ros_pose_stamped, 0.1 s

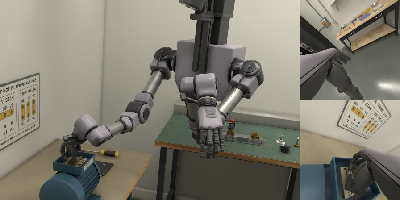R 602 -319 199, 0 0 -100, -30 -95 0, 6, tips 15 31 108, 22 60 109, 5 44 66, -12 41 59, -27 39 54. L 564 263 422, 0 0 -100, -80 -61 0, 96, tips 15 12 123, 26 -105 124, 5 -106 125, -16 -106 122, -40 -102 103. Base. Camera 1650 747 883, -81 -53 -26, -56 83 7
right_pose: {position: {x: 0.6018, y: -0.3193, z: 0.1990}, orientation: {x: -0.988, y: 0.151, z: 0.000, w: 0.000}}
right_gripper: {position: 0.0062}
right_thumb: {thumb_x: 0.0152, thumb_y: 0.0309, thumb_z: 0.1084}
right_index: {index_x: 0.0221, index_y: 0.0601, index_z: 0.1093}
right_middle: {middle_x: 0.0050, middle_y: 0.0442, middle_z: 0.0659}
right_ring: {ring_x: -0.0115, ring_y: 0.0410, ring_z: 0.0592}
right_little: {little_x: -0.0274, little_y: 0.0389, little_z: 0.0537}
left_pose: {position: {x: 0.5645, y: 0.2628, z: 0.4218}, orientation: {x: -0.896, y: 0.444, z: -0.001, w: 0.000}}
left_gripper: {position: 0.0960}
left_thumb: {thumb_x: 0.0150, thumb_y: 0.0120, thumb_z: 0.1231}
left_index: {index_x: 0.0259, index_y: -0.1054, index_z: 0.1244}
left_middle: {middle_x: 0.0050, middle_y: -0.1062, middle_z: 0.1253}
left_ring: {ring_x: -0.0161, ring_y: -0.1063, ring_z: 0.1217}
left_little: {little_x: -0.0397, little_y: -0.1020, little_z: 0.1032}
base: {forward: 0.0000, left: 0.0000, turn_left: 0.000}

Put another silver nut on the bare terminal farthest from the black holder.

right_pose: {position: {x: 0.6018, y: -0.3193, z: 0.2000}, orientation: {x: -0.988, y: 0.151, z: 0.000, w: 0.000}}
right_gripper: {position: 0.0055}
right_thumb: {thumb_x: 0.0153, thumb_y: 0.0324, thumb_z: 0.1084}
right_index: {index_x: 0.0219, index_y: 0.0603, index_z: 0.1093}
right_middle: {middle_x: 0.0050, middle_y: 0.0432, middle_z: 0.0729}
right_ring: {ring_x: -0.0115, ring_y: 0.0400, ring_z: 0.0652}
right_little: {little_x: -0.0275, little_y: 0.0382, little_z: 0.0578}
left_pose: {position: {x: 0.5644, y: 0.2627, z: 0.4218}, orientation: {x: -0.896, y: 0.444, z: -0.001, w: 0.000}}
base: {forward: -0.0001, left: 0.0000, turn_left: 0.000}
